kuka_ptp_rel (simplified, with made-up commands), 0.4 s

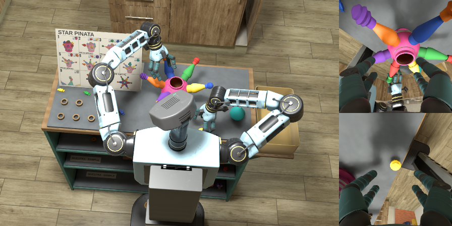R joints 128 53 -124 139 -70 63 54, 305 -121 962, -8 19 -98, -94 -34 1, 75, tips 19 -45 131, 19 46 131, -19 45 131, -19 -45 131. L joints 119 23 -112 69 -37 91 0, 494 72 1101, -27 -32 -91, 75 -66 0, 83, tips 18 50 131, 19 -49 131, -19 -49 131, -19 50 131. Torso joints 676. Base. Camera -635 45 2566, 53 -1 -85, 5 -100 4

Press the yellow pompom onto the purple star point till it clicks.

R: PTP_REL {A1 -0.13, A2 0.01, A3 -0.05, A4 -0.04, A5 -0.15, A6 -0.04, A7 -0.02}
R: GRIP(74.9)
L: PTP_REL {A1 4.27, A2 -7.50, A3 -0.38, A4 3.04, A5 -7.71, A6 -2.23, A7 0.13}
L: GRIP(83.8)
